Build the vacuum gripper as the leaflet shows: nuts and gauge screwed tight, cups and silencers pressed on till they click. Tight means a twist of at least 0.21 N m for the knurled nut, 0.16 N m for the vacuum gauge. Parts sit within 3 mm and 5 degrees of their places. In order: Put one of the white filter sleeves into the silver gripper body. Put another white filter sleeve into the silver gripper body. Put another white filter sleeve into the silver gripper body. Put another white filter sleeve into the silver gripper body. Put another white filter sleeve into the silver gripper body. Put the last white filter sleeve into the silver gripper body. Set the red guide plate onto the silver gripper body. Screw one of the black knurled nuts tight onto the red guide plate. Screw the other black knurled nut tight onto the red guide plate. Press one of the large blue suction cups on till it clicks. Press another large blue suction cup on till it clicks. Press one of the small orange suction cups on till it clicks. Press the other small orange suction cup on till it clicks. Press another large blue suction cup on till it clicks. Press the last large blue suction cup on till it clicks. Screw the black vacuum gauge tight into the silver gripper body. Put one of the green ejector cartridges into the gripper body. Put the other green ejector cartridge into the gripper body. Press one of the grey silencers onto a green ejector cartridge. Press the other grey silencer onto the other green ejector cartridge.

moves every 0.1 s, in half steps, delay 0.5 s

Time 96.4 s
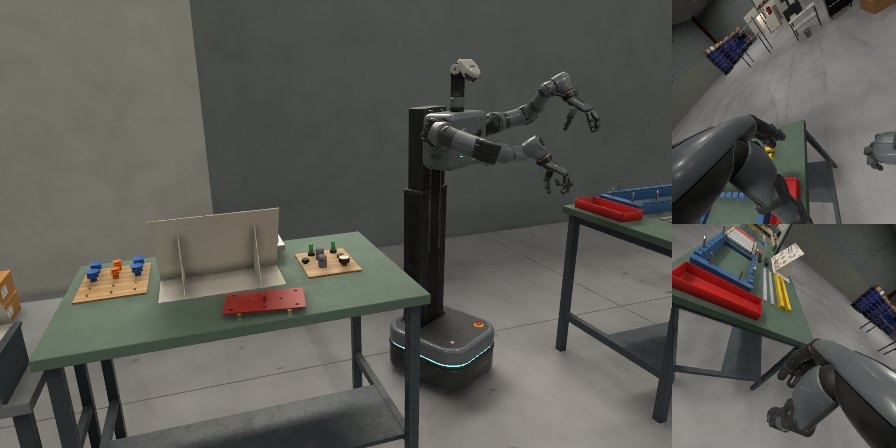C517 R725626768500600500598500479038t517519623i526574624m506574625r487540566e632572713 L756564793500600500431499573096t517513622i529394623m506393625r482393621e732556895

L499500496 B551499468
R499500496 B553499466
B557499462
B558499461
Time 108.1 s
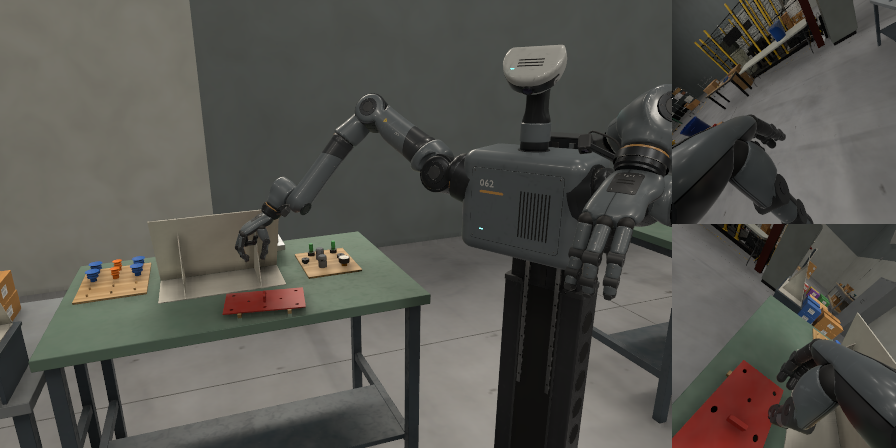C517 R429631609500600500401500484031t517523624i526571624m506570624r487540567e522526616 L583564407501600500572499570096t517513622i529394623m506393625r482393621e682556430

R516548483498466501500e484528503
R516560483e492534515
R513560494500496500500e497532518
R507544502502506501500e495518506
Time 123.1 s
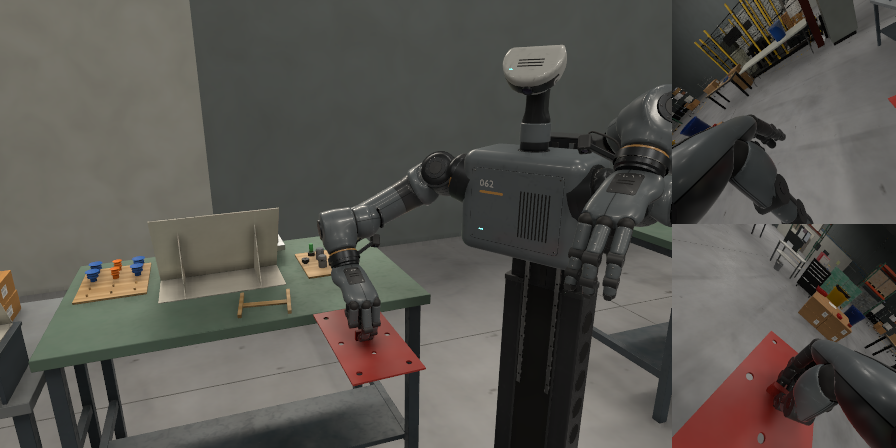C517 R508622472499600501539501408002t517537623i524556624m506556624r486543556e501599578 L583564406501600500572499570096t517513622i529394623m506393625r482393621e682556430

hold
hold
hold
B497500502
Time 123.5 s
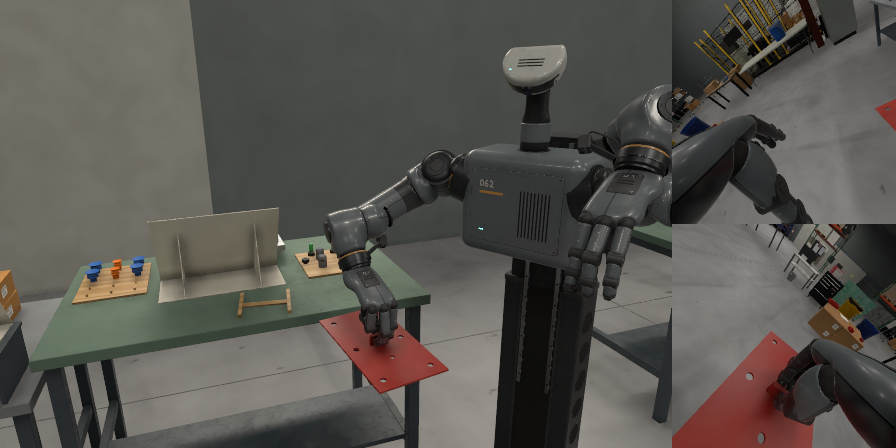C517 R514620465499600501548501412002t517537623i524556624m506556624r486543556e500599569 L583564406501600500572499570096t517513622i529394623m506393625r482393621e682556430

B492500505
B488500509
B485500512
B481500514
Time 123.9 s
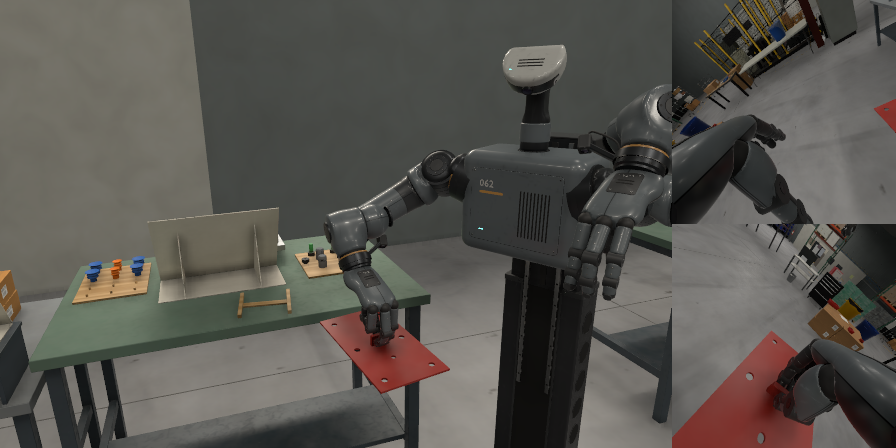C517 R514620465500600500548501412002t517537623i524556624m506556624r486543556e500599569 L583564407501600500572499570096t517513622i529394623m506393625r482393621e682556430

B477500516
B474499519
B470499522
R504496501 L505498503 B466499523
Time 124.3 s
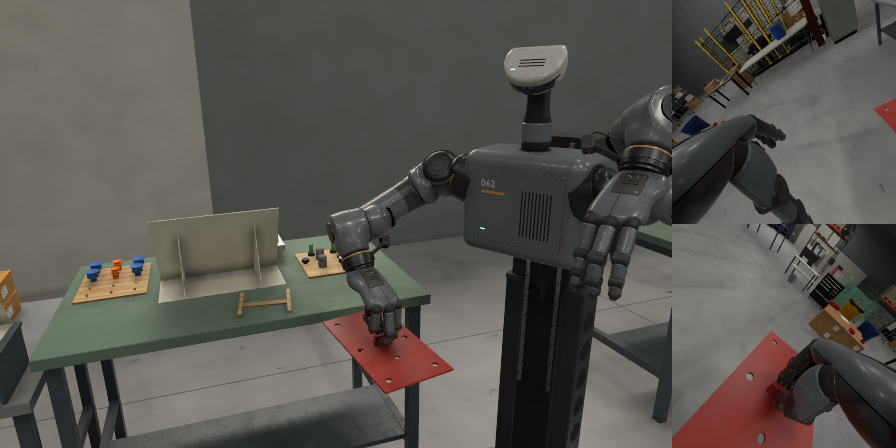C517 R517621465500600501549501413002t517537623i524556624m506556624r486543556e502599570 L586564408501600501571499570096t517513622i529394623m506393625r482393621e686556433

B463499523
R503496503498498501500 B460499527
B456499530
R501496502500500500500 B453499532
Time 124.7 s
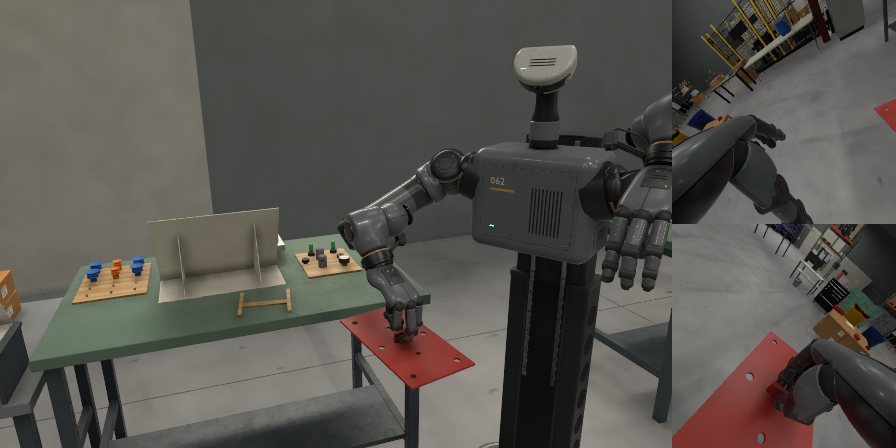C517 R530620468500600501554501416002t517537623i524556624m506556624r486543556e510599571 L602564414501600501567499575096t517513622i529394623m506393625r482393621e702556447

L503498503 B450498535
B448498536
B445498537
Rt504522491i499487495m500488493 B442498537
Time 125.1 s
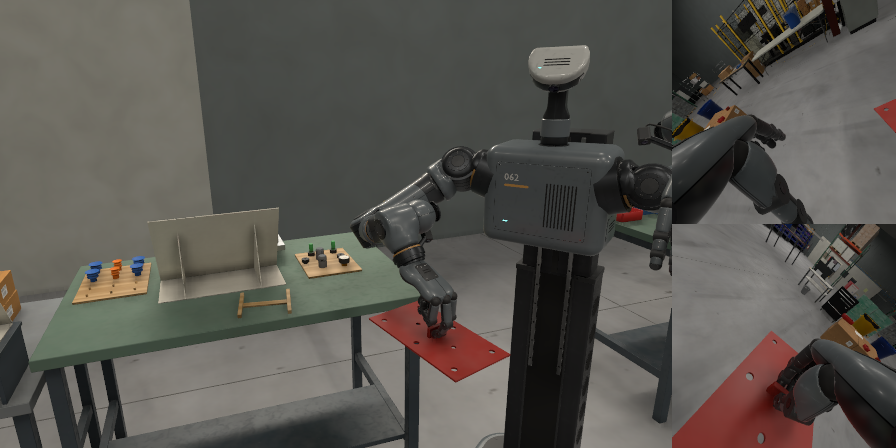C517 R545620472500600500560500420002t517537623i524556624m506556624r486543556e517599574 L621564424501600501562499579096t517513622i529394623m506393625r482393621e716556461

B439498541
B437497543
B435497545
B432497545
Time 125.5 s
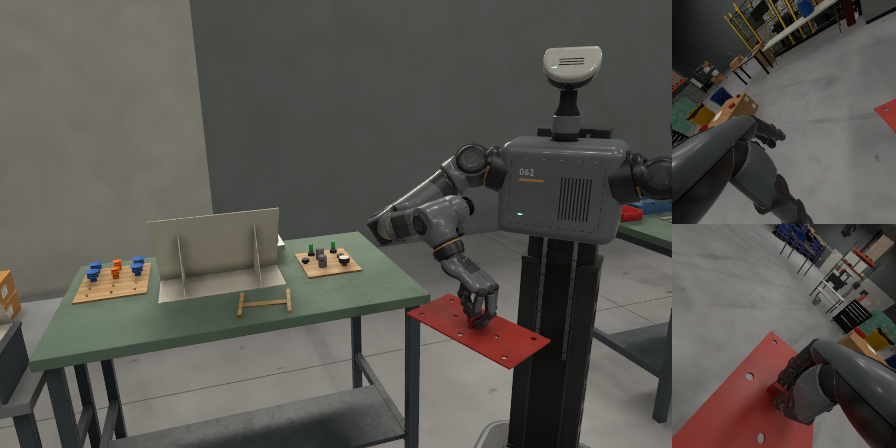C517 R568620481500600500568500427002t517537623i524556624m506556624r486543556e529599579 L649564441500600501553499585096t517513622i529394623m506393625r482393621e739556488

B431497545
B431497547
B429497548
R500498500 B426496549
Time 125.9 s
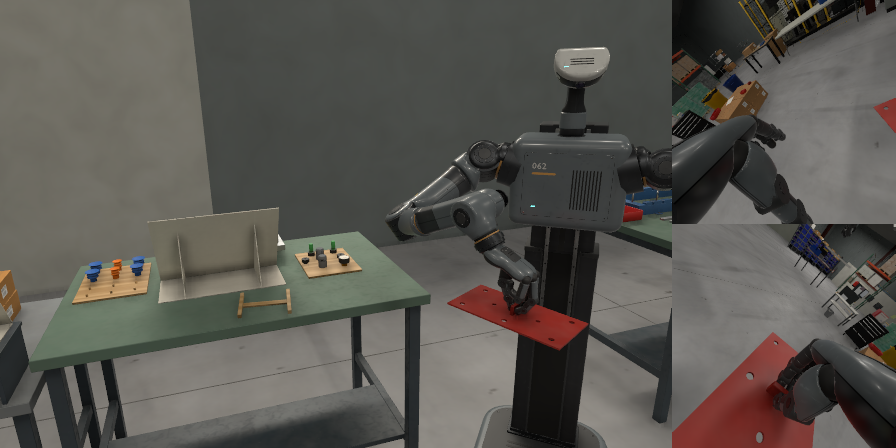C517 R597620497500600500578500437002t517537623i524557625m506555624r486543556e546599590 L682564469500600501540499591096t517513622i529394623m506393625r482393621e768556533

B427496550
B426496550
B425496549
B424496550
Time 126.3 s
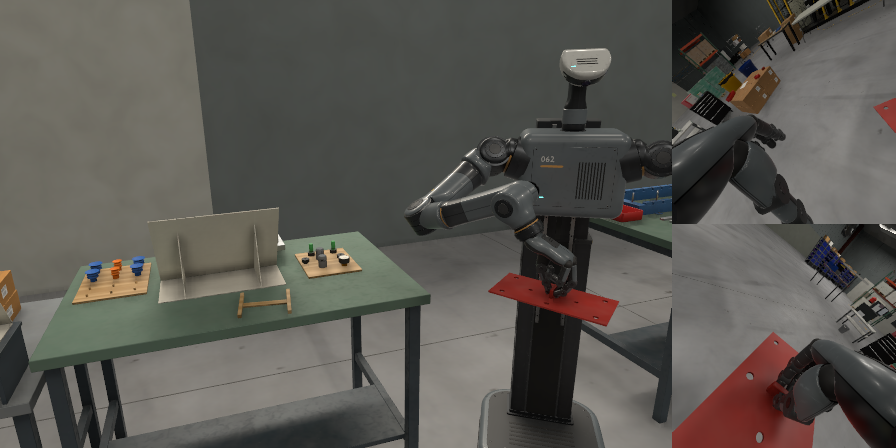C517 R623620517500600500586500449002t517537623i524556625m506555624r486543556e561599603 L712564502500600501527499596096t517513622i529394623m506393625r482393621e788556578

B424496550
B424496550
B424496551
B424496551
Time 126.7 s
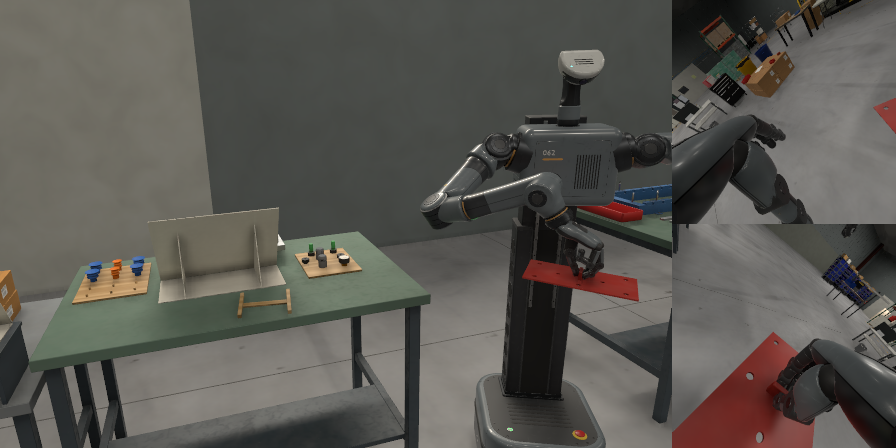C517 R649620543499600500593500463002t517537623i524556625m506555624r486543556e574599618 L739564541500600501512499599096t517513622i529394623m506393625r482393621e802556629

B426496549
B426496549
B428496548
B429496547
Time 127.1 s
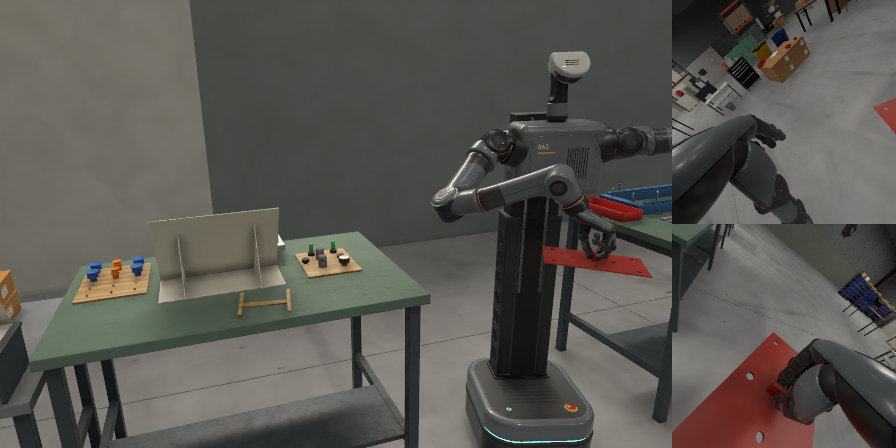C517 R668620569500600500597500476002t517537623i524556625m506555624r486543556e582599630 L757564580500600501498499600096t517513622i529394623m506393625r482393621e808556668

B430497546
B432497544
R498498499 B433497544
B436497543
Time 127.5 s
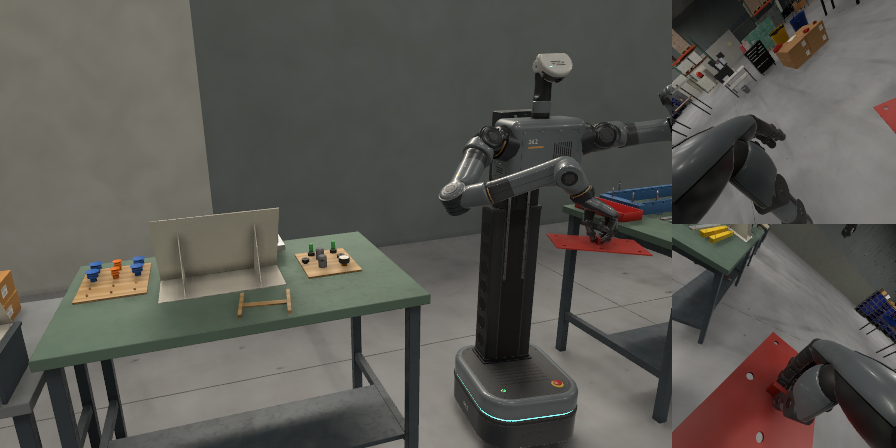C517 R687620606500600500600500494002t517537623i524556625m506555624r486543556e592599653 L773564632500600501481499598096t517513622i529394623m506393625r482393621e806556734

B437497541
B440497539
B442497537
B444498535
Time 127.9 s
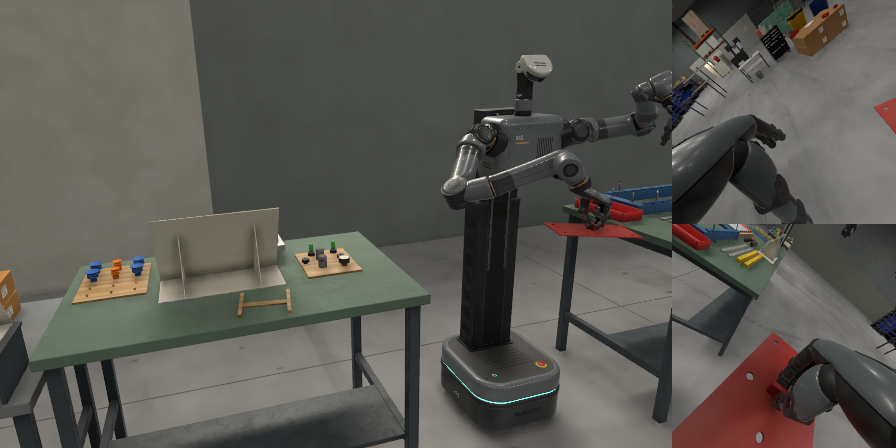C517 R697620639500600500600500508002t517537623i524556625m506555624r486543556e597599671 L778564677500600501467499594096t517513622i529394623m506393625r482393621e797556782

B448498532
B450498531
B453498530
B456499526
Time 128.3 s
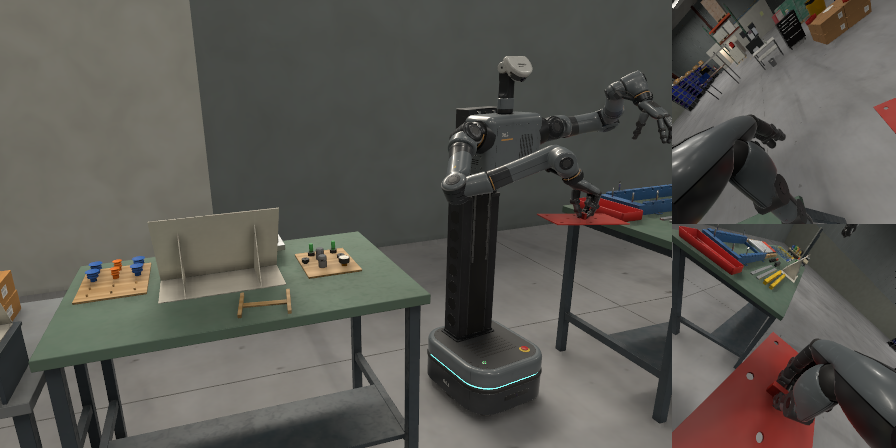C517 R703620668500600500598500521002t517537623i524556625m506555624r486543556e599599687 L778564717500600501454499589096t517513622i529394623m506393625r482393621e783556824

B460499523
B463499522
L499500496 B467499521
R499498498t502522491i499486494m500489494 B470499517
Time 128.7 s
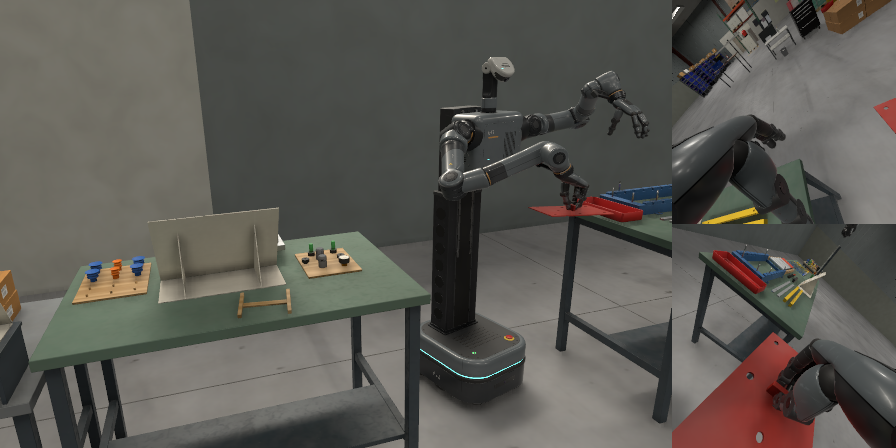C517 R704620694500600500595500532002t517537623i524556625m506555624r486543556e598599701 L774564751500600501445499583096t517513622i529394623m506393625r482393621e767556856

B473500514
B477500512
B481500511
R499498498 B484500510
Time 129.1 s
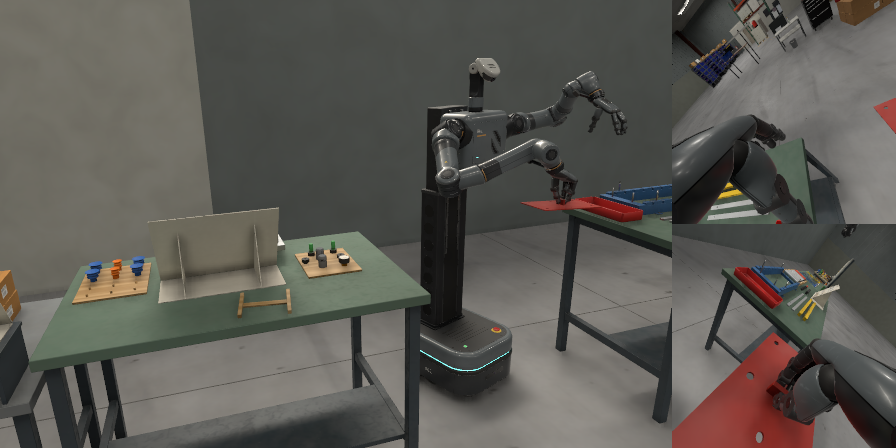C517 R703620713500600500592500539002t517537623i524556625m506555624r486543556e598599711 L768564776500600501438499579096t517513622i529394623m506393625r482393621e753556879

B488500508
B492500506
hold
B497500504
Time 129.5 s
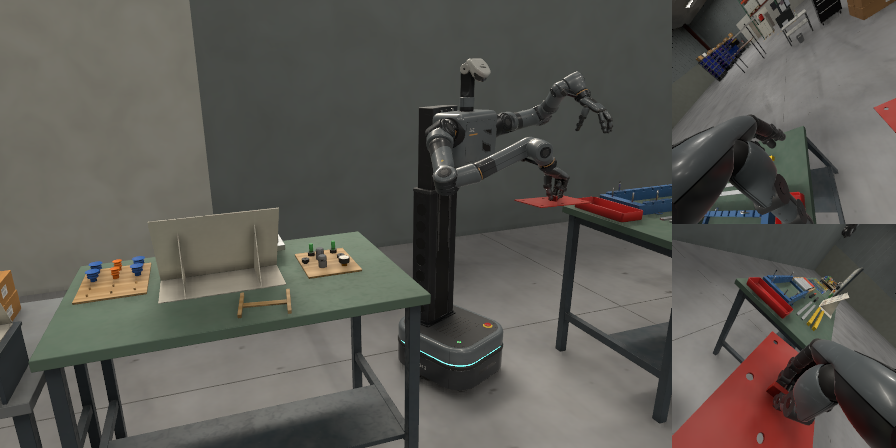C517 R701620724500600500590500543002t517537623i524556624m506555624r486543556e596599716 L763564789500600500435499576096t517513622i529394623m506393625r482393621e746556889

B493500509
B485500515
B477500521
B469499526
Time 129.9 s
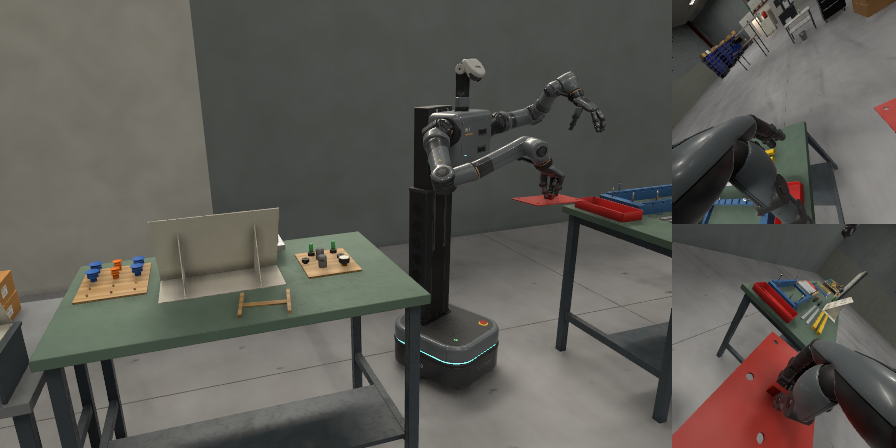C517 R700620730500600500589500545002t517537623i524556624m506555624r486543556e595599720 L760564796500600500433499574096t517513622i529394623m506393625r482393621e741556896

B463499531
B456499536
B450498540
R497496503 L495498504 B446498547
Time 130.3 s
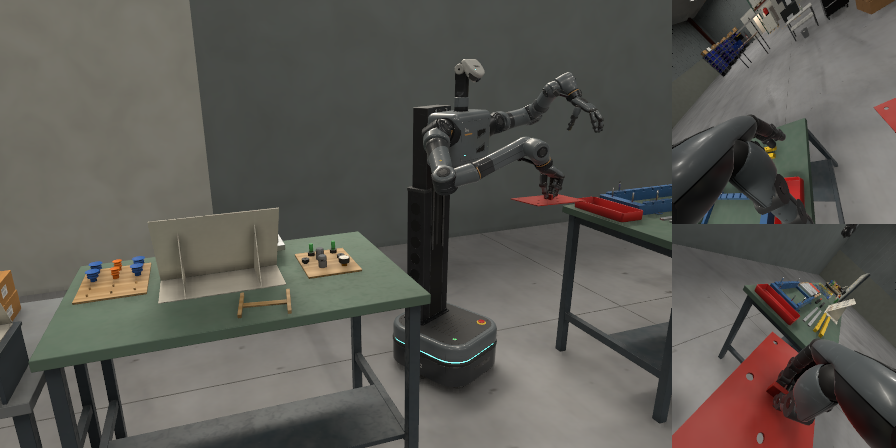C517 R701621733500600500588500548002t517537623i524556624m506555624r486543556e595599721 L760565800499600501431499573096t517513622i529394623m506393625r482393621e737556901

B441497552
B437497555
R497494503 B434497557
L496498501 B430496559
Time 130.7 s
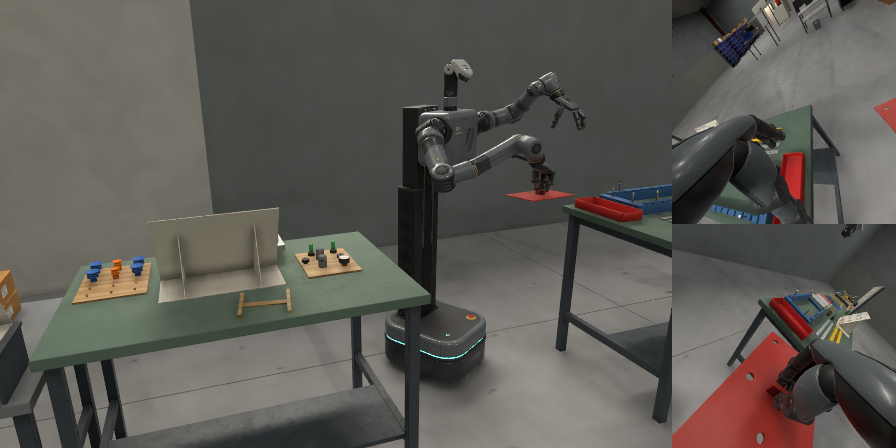C517 R699620753500600500583500556002t517537623i524556624m506555624r486543556e595599730 L751564826499600501425499566096t517513622i529394623m506393625r482393621e719556923

B429496563
R496496501 B428496563
B429496561
B430496561
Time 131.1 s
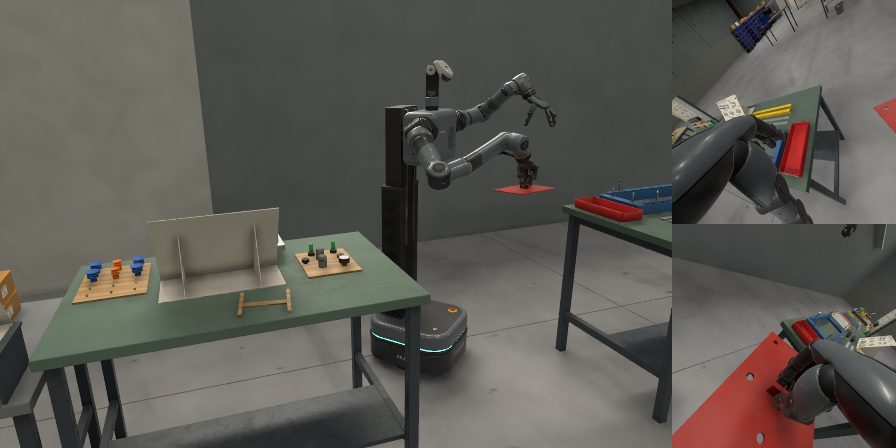C517 R692620783500600500573500568002t517537623i524556624m506555624r486543556e593599744 L732564863499600500415499553096t517513622i529394623m506393625r482393621e686556954

B432496560
L501500496 B434496557
B438497553
B441497549
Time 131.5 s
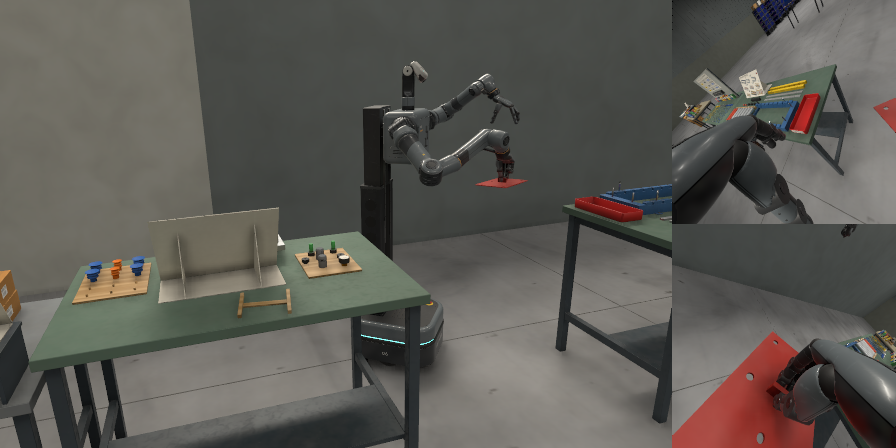C517 R677620817500600500559500580002t517537623i524556624m506555624r486543556e588599761 L702564904499600500407499537096t517513622i529394623m506393625r482393621e640557984

B446497546
B453498542
L503500497 B459498535
B465498529
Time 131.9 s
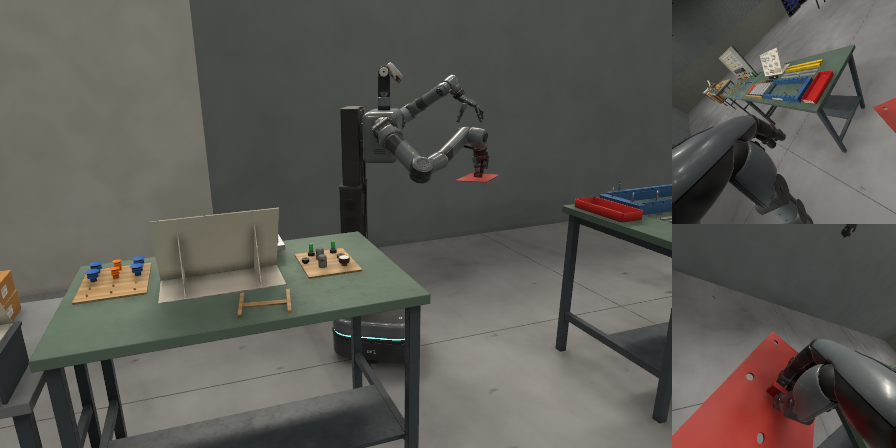C517 R658620847500600500544500590002t517537623i524556624m506555624r486543556e580599776 L666564937499600500402499519096t517513622i529394623m506393625r482393621e590557999

R503500497 B472499523
B479499515
R503498495 L503500497 B487499509
hold
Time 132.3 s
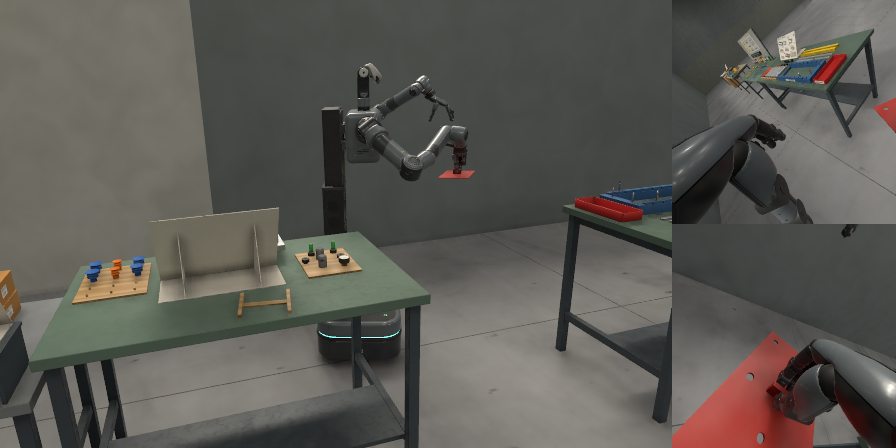C517 R636620870500600500529500596002t517537623i524556624m506555624r486543556e570599788 L630564960500600500400500503096t517513622i529394623m506393625r482393621e541557999

L506502498 B496499503
B490499508
B482499514
B474499517
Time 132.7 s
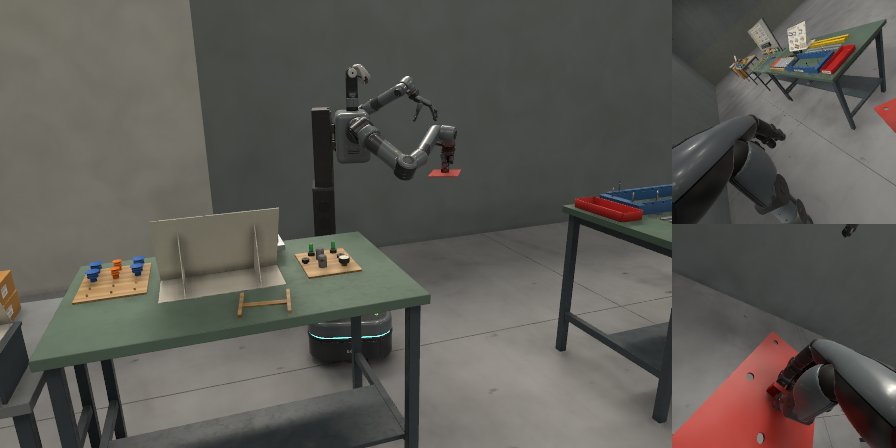C517 R626620878500600500523500597002t517537623i524556624m506555624r486543556e567599791 L614564967500600500400500497096t517513622i529394623m506393625r482393621e526556999

B466499519
B459499521
R498496499 B454499525
B448499530
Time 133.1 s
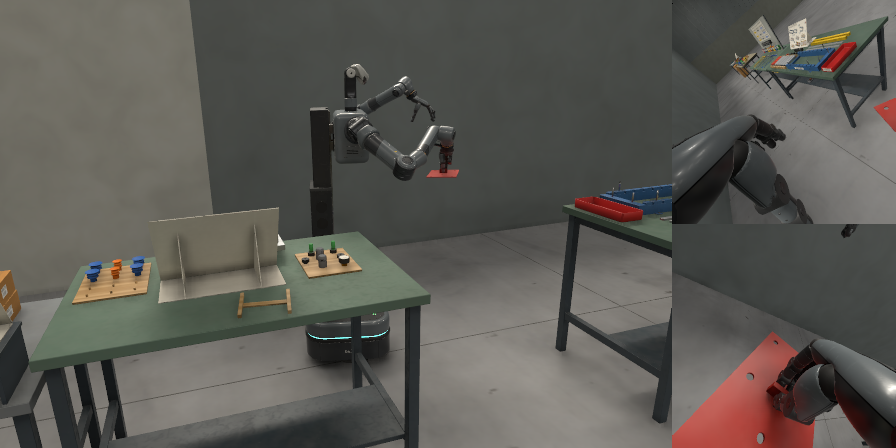C517 R624621880499600500521500598002t517537623i524556624m506555624r486543556e564599793 L611565969498600500400498495096t517513622i529394623m506393625r482393621e517556999

R496496501 L494498502 B443498534
B437498539
Rm500490495 B435498541
B432498542
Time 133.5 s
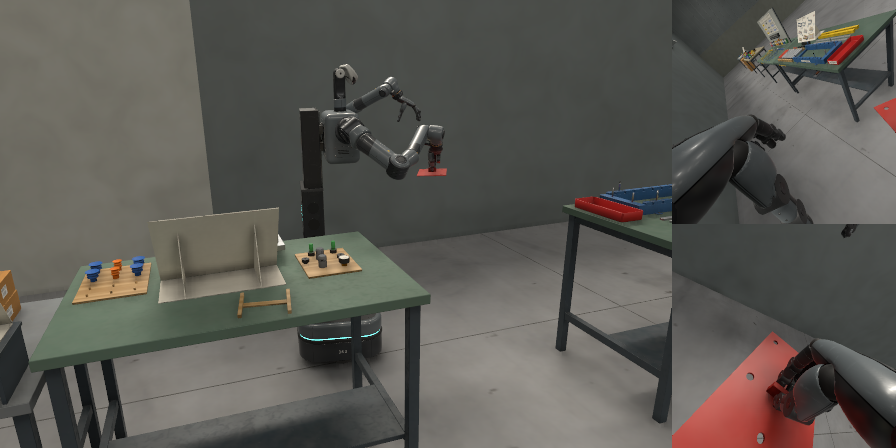C517 R610620888500600500514500599002t517537623i524556624m506555624r486543556e557599796 L591564976499600500401499488096t517513622i529394623m506393625r482393621e498556999

R501498498 B430497544
B429497545
B429497545
B430497544
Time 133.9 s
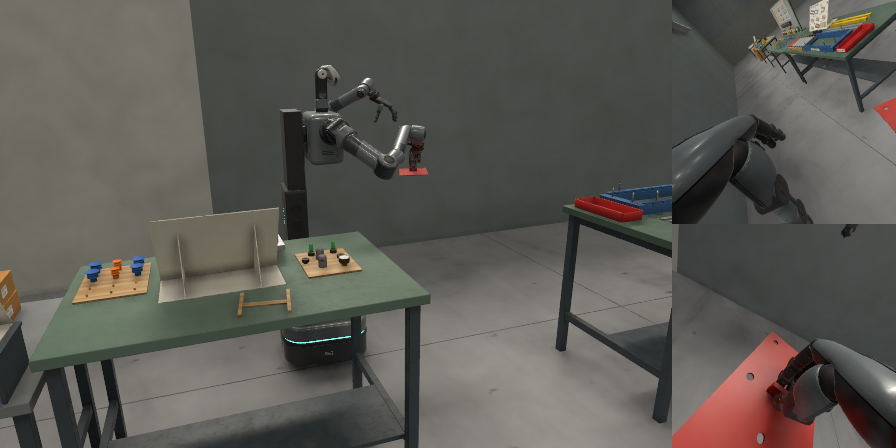C517 R585621898500600500503500600002t517537623i524556624m506555624r486543556e543599801 L556564983499600500403499477096t517513622i529394623m506393625r482393621e459556999

B432498543
B435498540
B438498539
B443498538
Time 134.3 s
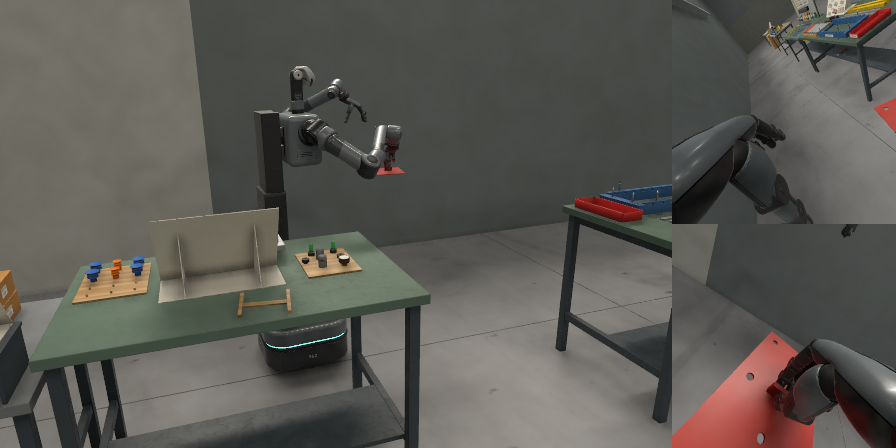C517 R553620906500600500489500599002t517537623i524556624m506556624r486543556e524599804 L512564987499600500407499464096t517513622i529394623m506393625r482393621e412556999

B449498533
B454499530
B461499525
B467499520
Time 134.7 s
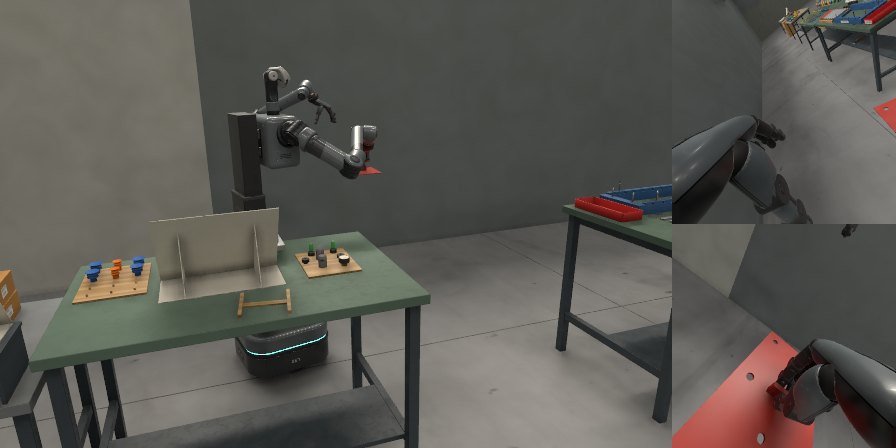C517 R516620910500600500475500597002t517537623i524556624m506556624r486543556e501599805 L464564984499600500413499451096t517513622i529394623m506393625r482393621e358557984

B475500515
R504498499 L506502500 B482500509
B490500506
R504500501 B497500503
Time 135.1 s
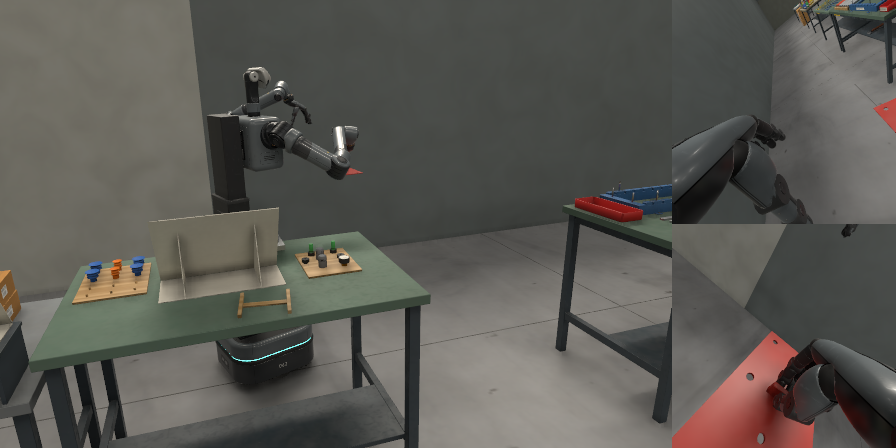C517 R494620910501600500466500594002t517537623i524556624m506556624r486543556e491599805 L435564979500600500418500443096t517513622i529394623m506393625r482393621e334557972

B501500498
B501500492
B500500486
B500500480
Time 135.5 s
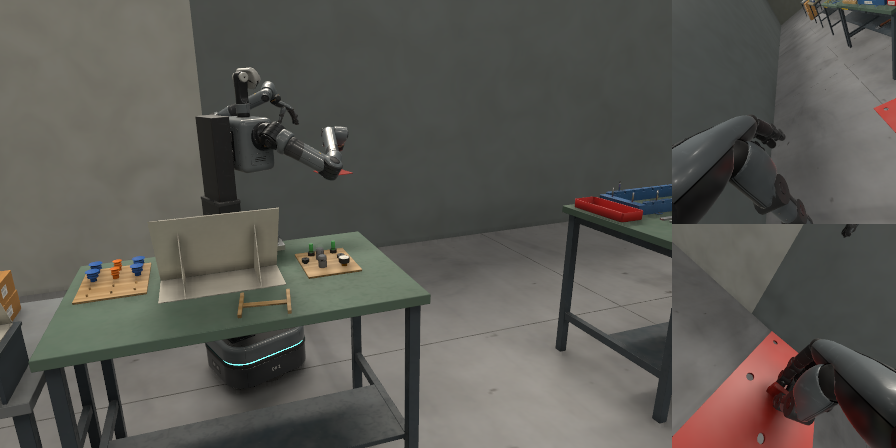C517 R481620908501600500461500592002t517537623i524556624m506556624r486543556e483599803 L419564974500600500421499439096t517513622i529394623m506393625r482393621e318556962

B500500474
B500500469
R501498498 B500500464
L502500499 B500500459
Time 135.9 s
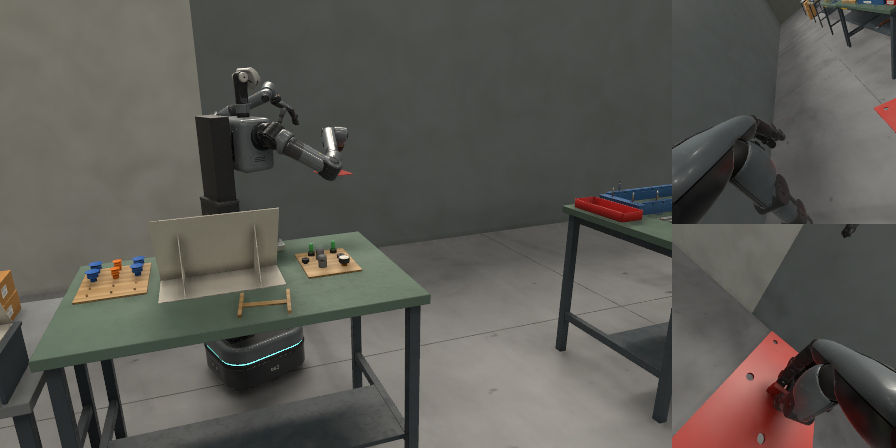C517 R482620907500600500462500593002t517537623i524556624m506556624r486543556e483599802 L421564974499600499420499440096t517513622i529394623m506393625r482393621e320556962

B500500454
B500500450
B500500446
B500500442
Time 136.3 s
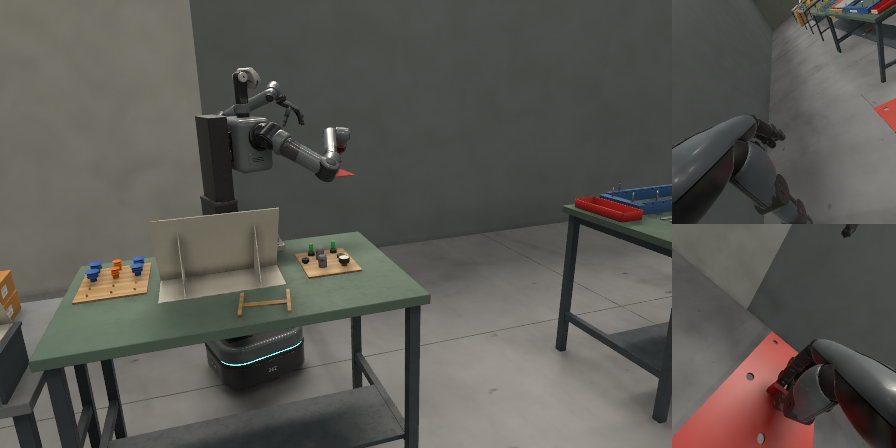C517 R486620899500600500469500595002t517537623i524556624m506556624r486543556e480599794 L430564969499600500416499446096t517513622i529394623m506393625r482393621e329556966

B500500438
R499498498 B500500433
B500500431
L499498498 B499500428
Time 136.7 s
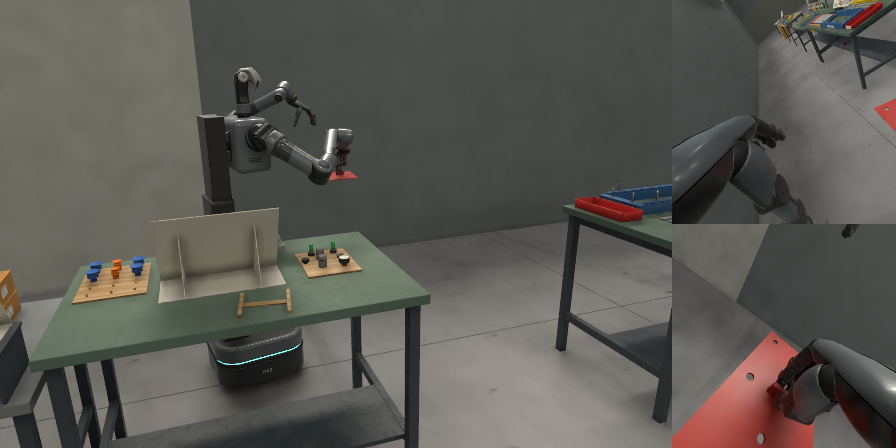C517 R493620882500600500483500598002t517537623i524556624m506556624r486543556e472599779 L448564960499600500409499458096t517513622i529394623m506393625r482393621e346556971

L499498498 B499500425
B500500421
B500500418
L499500498 B500500417
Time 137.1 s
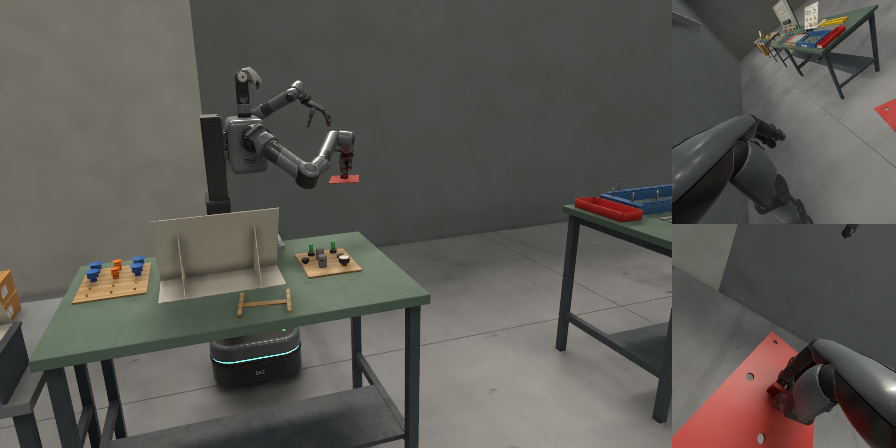C517 R499620856500600500504500600002t517537623i524556624m506556624r486543556e454599757 L471564941499600500402499478096t517513622i529394623m506393625r482393621e377556973

B500500416
B500500414
R498496499 B499500414
B499500412
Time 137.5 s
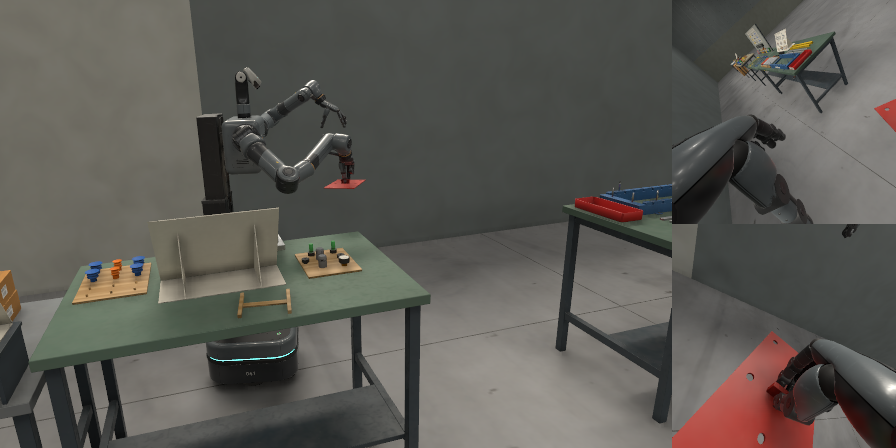C517 R499620826500600500526500596002t517537623i524556624m506556624r486543556e432599740 L491564916499600500400499501096t517513622i529394623m506393625r482393621e407555968

B500500412
B500500412
R500498500500502500500 B500500413
B500500414
